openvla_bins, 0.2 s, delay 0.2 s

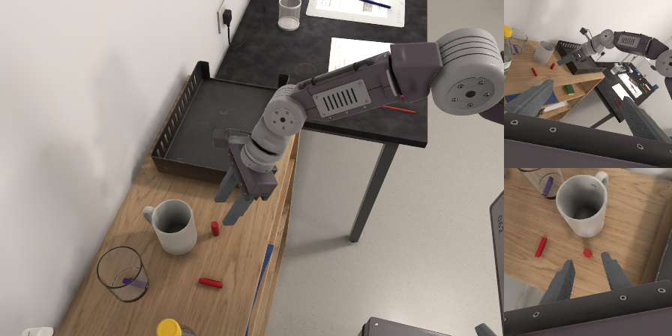R -52 80 822, -42 66 63, -33 -75 57, 45. L 188 207 416, -31 -48 82, 80 -60 -4, 110. Camera 790, -1 -60 -80

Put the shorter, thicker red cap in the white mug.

122 138 137 128 128 128 104 128 128 128 128 128 128 255
